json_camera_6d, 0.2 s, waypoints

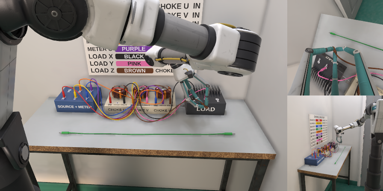R 251 39 928, 55 79 27, -79 38 48, 6, tips 0 -12 198, 6 4 199, -7 3 199. Base. Camera 616, -3 -87 -50
{"arm": {"position": [0.251, 0.039, 0.928], "rotation": [-0.272, 0.480, -0.834, -0.790, 0.384, 0.479], "gripper": 0.006, "thumb": [0.000, -0.012, 0.198], "index": [0.006, 0.004, 0.199], "middle": [-0.007, 0.003, 0.199]}, "base": [0.000, 0.000, 0.000]}

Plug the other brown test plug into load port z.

{"arm": {"position": [0.264, 0.019, 0.931], "rotation": [-0.427, 0.450, -0.784, -0.793, 0.230, 0.564], "gripper": 0.000, "thumb": [0.000, -0.002, 0.195], "index": [-0.008, -0.006, 0.193], "middle": [0.006, -0.006, 0.193]}, "base": [0.000, 0.000, 0.000]}
